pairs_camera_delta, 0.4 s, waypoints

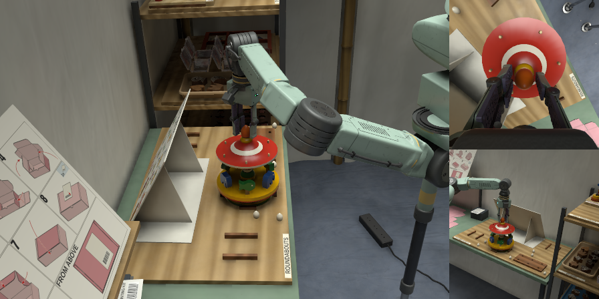R 60 -57 1377, 5 85 52, 77 30 -56, 38. Base. Camera 916, -6 -85 -53

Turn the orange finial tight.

position x=+1 y=+0 z=+1 rotation rx=+0.0 ry=+0.2 rz=+0.1 grip=-13 | base forward=+0 left=+0 turn_left=+0.0
